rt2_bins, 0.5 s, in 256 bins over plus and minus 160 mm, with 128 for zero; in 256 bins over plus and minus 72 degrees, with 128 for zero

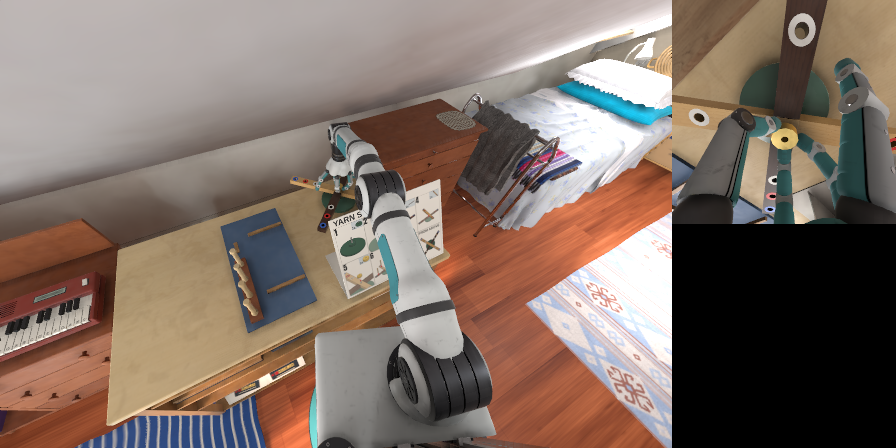R 799 105 90, 0 0 -100, -93 -37 0, 25, tips 0 -20 145, 89 -29 145, 13 18 146, -11 17 145, -89 -29 145. Base. Camera 19 181 828, 61 -5 -79, -8 -100 0

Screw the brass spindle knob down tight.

0 128 127 128 128 127 126 237 128 118 135 128 128 128 134 135 134 122 135 134 129 128 128 128 128 128
